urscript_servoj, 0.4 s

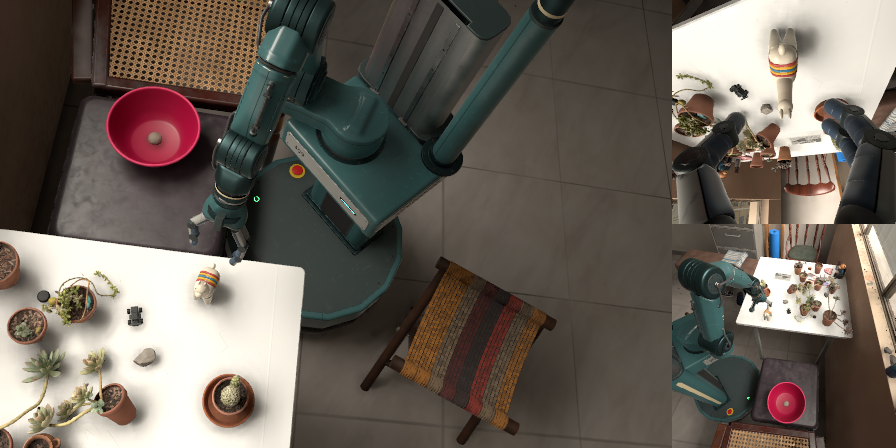R joints 64 -90 7 129 6 19 -99, 426 30 884, 37 21 -91, -50 87 0, 65, tips 0 -40 122, 10 39 123, -10 39 123. Torso joints 583. Camera 716 344 2061, -39 -17 -91, -74 65 20
servoj([1.1126, -1.5648, 0.1309, 2.2464, 0.0977, 0.3289, -1.7261])
rq_move(98)
set_thumb([0.000, -0.040, 0.122])
set_index([0.010, 0.039, 0.123])
set_middle([-0.010, 0.039, 0.123])
set_torso([0.583])

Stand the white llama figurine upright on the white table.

halt
